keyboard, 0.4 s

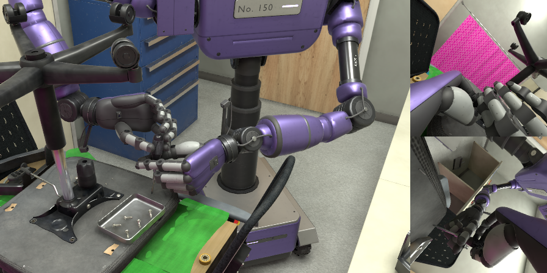R -123 706 1117, 52 0 -86, 86 0 52, 26, tips 25 56 217, 37 105 220, 7 111 219, -22 101 213, -48 105 191. L -161 767 1103, -99 14 9, 9 0 100, 0, tips 26 -67 217, 29 -91 220, 11 -78 110, -18 -75 98, -39 -73 89. Camera 1605, 1 52 86, 100 -2 0

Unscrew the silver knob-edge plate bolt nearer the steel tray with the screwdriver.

R> a5 s3 x15 thumb 0 -1 1 index -1 -1 -1 middle 1 -2 0 L> thumb 1 -8 -3 index 2 7 -2
